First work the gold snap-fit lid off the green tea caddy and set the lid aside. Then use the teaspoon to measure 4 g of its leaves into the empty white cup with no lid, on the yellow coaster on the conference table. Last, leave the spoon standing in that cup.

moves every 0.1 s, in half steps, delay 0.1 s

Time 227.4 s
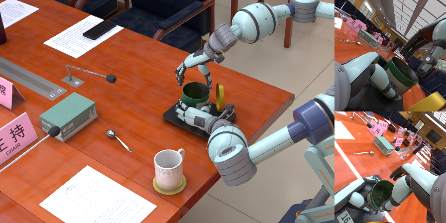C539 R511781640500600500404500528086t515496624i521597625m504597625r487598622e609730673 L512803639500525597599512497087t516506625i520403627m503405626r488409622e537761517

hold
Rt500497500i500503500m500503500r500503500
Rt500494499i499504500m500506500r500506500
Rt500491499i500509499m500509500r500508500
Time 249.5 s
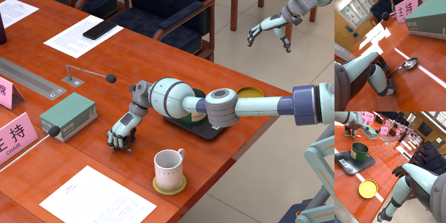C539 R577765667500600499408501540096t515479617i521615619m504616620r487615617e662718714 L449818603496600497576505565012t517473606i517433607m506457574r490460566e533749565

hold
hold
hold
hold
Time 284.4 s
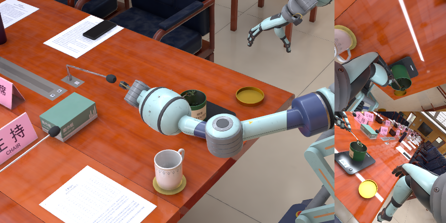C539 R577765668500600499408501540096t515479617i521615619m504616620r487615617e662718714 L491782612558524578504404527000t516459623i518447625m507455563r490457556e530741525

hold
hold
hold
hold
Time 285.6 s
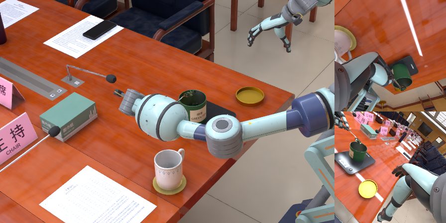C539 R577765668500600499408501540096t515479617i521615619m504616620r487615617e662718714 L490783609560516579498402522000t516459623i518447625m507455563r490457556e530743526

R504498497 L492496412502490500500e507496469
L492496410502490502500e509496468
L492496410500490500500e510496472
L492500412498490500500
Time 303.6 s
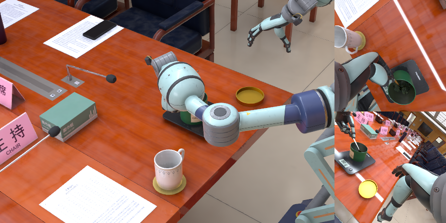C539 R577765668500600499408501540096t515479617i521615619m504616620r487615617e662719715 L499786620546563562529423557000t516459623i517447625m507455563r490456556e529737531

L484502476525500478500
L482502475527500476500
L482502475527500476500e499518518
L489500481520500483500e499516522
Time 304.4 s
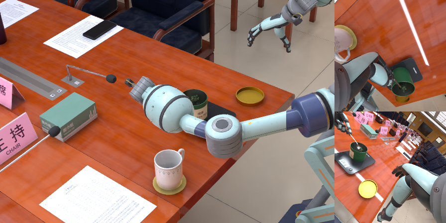C539 R577765668500600499408501540096t515479617i521615619m504616620r487615617e662719714 L494786614557534575510407535000t517459623i517447625m507455563r490456556e530742526

hold
hold
L496494490509500491500
L489488481518500483500
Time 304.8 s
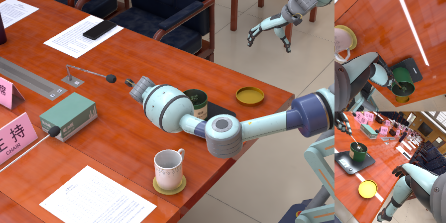C539 R577765668500600499408501540096t515479617i521615619m504616620r487615617e662719714 L494786614558533575509407534000t516459623i517447625m507455563r490456556e530742526

L486488478521500480500
L489490480520500483500
L496494488513500490500
hold
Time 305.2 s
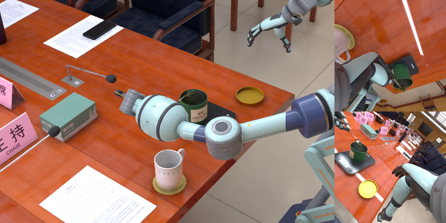C539 R577765668500600499408501540096t515479617i521615619m504616620r487615617e662719714 L490784610561514578496402521000t517459623i517447625m507455563r490456556e530745527

hold
L506498497
hold
hold
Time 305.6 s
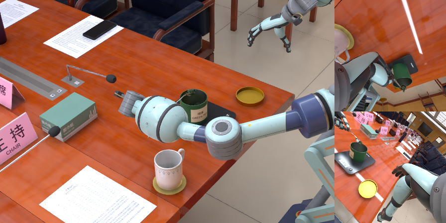C539 R577765668500600499408501540096t515479617i521615619m504616620r487615617e662719714 L490783610561513578495402520000t517459623i517447625m507455563r490456556e530746527

hold
hold
hold
hold
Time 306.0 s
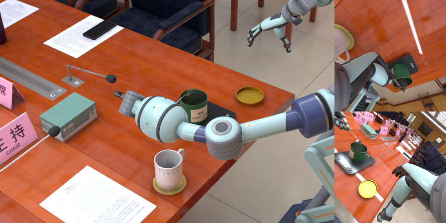C539 R577765668500600499408501540096t515479617i521615619m504616620r487615617e662719714 L490783610561513578495402520000t517459623i517447625m507455563r490456556e530746527

hold
L500498464500496500500
L495496428500490500500
L489496407500488500500
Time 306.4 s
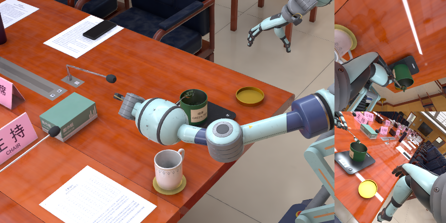C539 R577765668500600499408501540096t515479617i521615619m504616620r487615617e662719714 L490783605559514580495402521000t517459623i517447625m507455563r490456556e531746525

L491496404500488500500
L491498404500488500500
L491498404500490502500
L491498404500490500500e510492476
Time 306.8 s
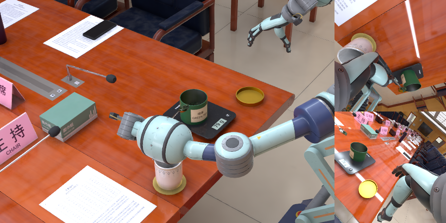C539 R577765668500600499408501540096t515479617i521615619m504616620r487615617e662719714 L487783587552514584493402520000t517459623i517447625m507455563r490456556e535744510

L491496404500488500500e509490478
L491496404500488500500e509494482
L493498406500488500500
L493498406500488500500
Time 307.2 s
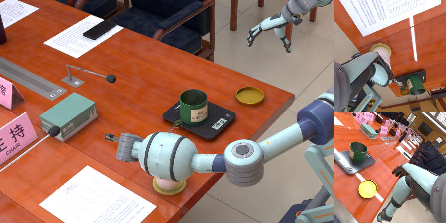C539 R577765668500600499408501540096t515479617i521615619m504616620r487615617e662719714 L483783564543514589491402520000t517459623i517447625m507455563r490456556e540741499

L491498406498490500500
L493498406498490500500
L494496410500488502500
L494492420497490505500
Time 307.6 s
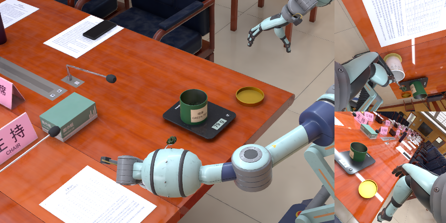C539 R577765668500600499408501540096t515479617i521615619m504616620r487615617e662719714 L480782543535515592490402520000t517459623i517447625m507455563r490456556e544739492

L494486434489494508500
L496476464478500512500
L497470496468506517500
L500466514467510519500
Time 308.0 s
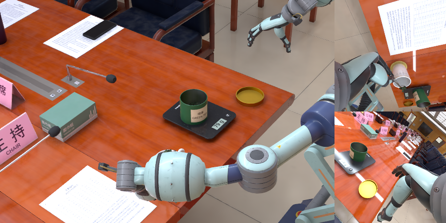C539 R577765668500600499408501540096t515479617i521615619m504616620r487615617e662719714 L478779532531528591496405531000t517459623i517447625m507455563r490456556e547736488

L500464516467510519500
L503466518465508520500
L505470521465508520500
L508472525467510519500
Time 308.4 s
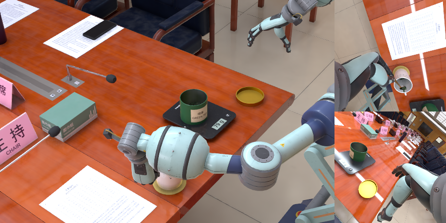C539 R577765668500600499408501540096t515479617i521615619m504616620r487615617e662719714 L477773535531556577513417555000t517459623i517447625m507455563r490456556e548733487

L511472529467510519500
L511474529467508519500
L513476528469508521500
L516478528469510523500
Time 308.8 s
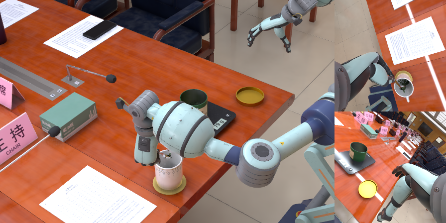C539 R577765668500600499408501540096t515479617i521615619m504616620r487615617e662719714 L479768541525578557529437572000t517459623i517447625m507455563r490456556e547731488

L518478525470510525500
L520480527472510527500e482496525
Re496504501 L522484527472510527500e480496527
L524488527471510525500
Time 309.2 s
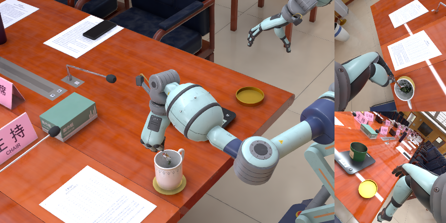C539 R577765668500600499408501540096t515479617i521615619m504616620r487615617e662718714 L482764546511593536545463581000t517459623i517447625m507455563r490456556e546730489

L525490529471510525500
L525492530471508525500
L527496530471508525500
Re493508497 L526500526475508522500e475488536
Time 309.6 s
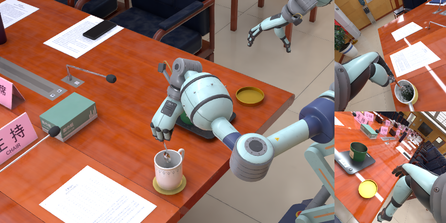C539 R577765668501600499408501540096t515479617i521615619m504616620r487615617e662718715 L486763552494599514555491583000t517459623i517447625m507455563r490456556e544730492

L524504523479508520500e479470536
L516500514484506515500e483468531
L509498505493502507500
L496490490505500493500
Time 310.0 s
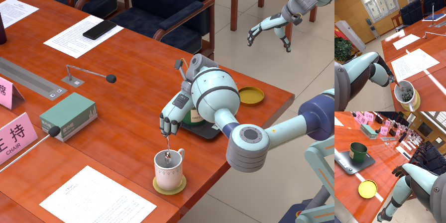C539 R577765668500600499408501540096t515479617i521615619m504616620r487615617e662718714 L490763556481598501559511580000t517459623i517447625m507455563r490456556e542726495

L482472478517500481500
L475462471525500476500
L475460471526500474500
L479468493526500472500
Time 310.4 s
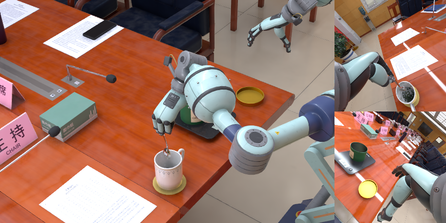C539 R577765668500600499408501540096t515479617i521615619m504616620r487615617e662718714 L486757552495599514559492580000t517459623i517447625m507455563r490456556e544725493

L486482525524500472500t502482493
L495496556523500476500
L503508572519500479500
L508512580517498479500
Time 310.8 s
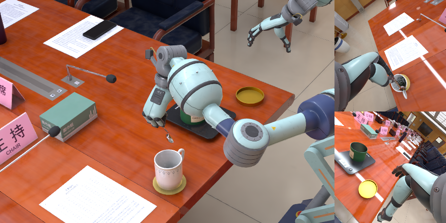C539 R577765668500600499408501540096t515479617i521615619m504616620r487615617e662718714 L484755561515594531555466576000t516459624i517447625m507455563r490456556e541723497

L511512583515498481500
L513512585514500484500e464492581
L514512589512498486500e468492582
L518510592509498491500
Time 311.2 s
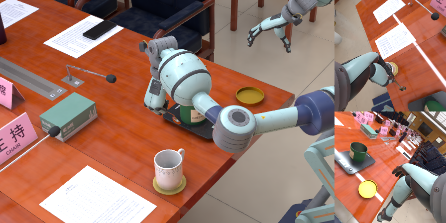C539 R577765668500600499408501540096t515479617i521615619m504616620r487615617e662718714 L486757580527587541548451573000t516459624i517447625m507455563r490456556e535722509

L523508596505498495500
L523506596504498497500
L525506597502498498500
L527514593500498500500
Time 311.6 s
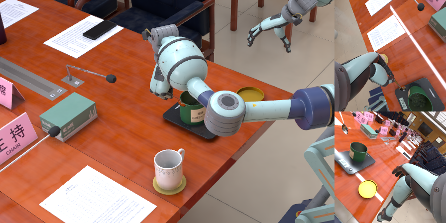C539 R577765668500600499408501540096t515479617i521615619m504616620r487615617e662718714 L490760601530584544545446572000t516459624i517447625m507455563r490456556e530721524

L523528585500496500500
L518548562e493514572
L513568532
L510566513502500502500
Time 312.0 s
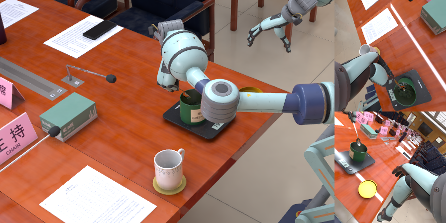C539 R577765668500600499408501540096t515479617i521615619m504616620r487615617e662718714 L495768618530585544543447573000t516459624i517447625m507455563r490456556e528723538

L509556507
L511542508
L516534512502500500500
L516528512504500497500
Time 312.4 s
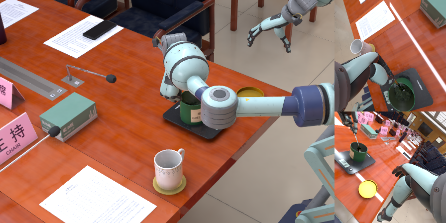C539 R577765668500600499408501540096t515479617i521615619m504616620r487615617e662718714 L497780621530584545543446572000t516459624i517447625m507455563r490456556e528728539

L514522510505500495500
L511518508507500493500
L509514507509500493500
L509512505511500492500
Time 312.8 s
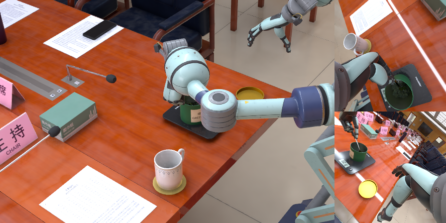C539 R577765668500600499408501540096t515479617i521615619m504616620r487615617e662718714 L499785624533581549541441570000t516459624i517447625m507455563r490456556e528732540

L506510501511500490500
L504504497512500488500
L499500494512500488500
L495496491514500488500
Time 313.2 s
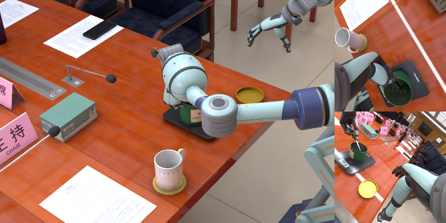C539 R577765668500600499408501540096t515479617i521615619m504616620r487615617e662718714 L500787624539574555536433565000t516459624i517447625m507455563r490456556e528734538

L494496487516500487500
L491498483518500485500
L489500481522500482500
L489504480523500480500
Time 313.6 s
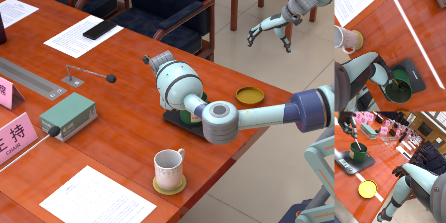C539 R577765668500600499408501540096t515479617i521615619m504616620r487615617e662718714 L498786622547561563528421555000t516459624i517447625m507455563r490456556e528737534

L486506478525500478500
L486504474527500476500e500518512
L487502470527500478500t504482492e500520512
L487496470525500480500
